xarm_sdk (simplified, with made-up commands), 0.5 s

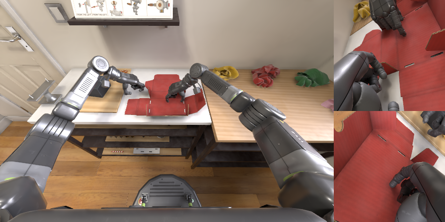R 565 -49 16, 1 0 -100, 3 100 0, 45, tips 11 5 123, 15 88 124, 6 44 74, -10 40 66, -22 39 60. L 585 178 62, 3 -9 -100, -28 96 -9, 26, tips 17 -18 107, 16 -75 107, 6 -43 74, -10 -40 66, -22 -39 60. Base. Camera 102 2 536, 60 0 -80, -1 -100 0
right.set_servo_cartesian([564.7, -48.8, 15.7, -180.0, 0.5, 178.4])
right.set_gripper_position(402)
right.move_thumb(11.3, 5.4, 123.0)
right.move_index(15.2, 87.7, 123.7)
right.move_middle(6.0, 43.7, 74.0)
right.move_ring(-9.6, 39.8, 66.4)
right.move_little(-21.5, 38.7, 59.7)
left.set_servo_cartesian([585.0, 177.6, 62.4, -174.7, 0.1, -163.7])
left.set_gripper_position(231)
left.move_thumb(16.5, -18.2, 106.6)
left.move_index(16.4, -75.2, 107.1)
left.move_middle(6.2, -43.4, 74.3)
left.move_ring(-9.9, -40.4, 66.2)
left.move_little(-21.7, -39.1, 59.8)
base.move(0.0, 0.0, 0.0)

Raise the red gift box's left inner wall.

right.set_servo_cartesian([562.4, -56.3, -3.7, -178.5, -0.2, 178.3])
right.set_gripper_position(391)
right.move_thumb(11.3, 2.7, 123.9)
right.move_index(16.2, 80.2, 124.9)
right.move_middle(6.0, 43.9, 74.2)
right.move_ring(-9.6, 39.8, 66.0)
right.move_little(-21.3, 39.2, 59.5)
left.set_servo_cartesian([539.6, 221.6, 13.8, -174.6, 0.1, -169.8])
left.move_thumb(17.2, -18.2, 106.9)
left.move_index(16.1, -74.8, 107.9)
left.move_middle(6.2, -44.0, 74.0)
left.move_ring(-9.9, -40.5, 66.4)
left.move_little(-21.3, -39.8, 59.8)
base.move(0.0, 0.1, 0.0)
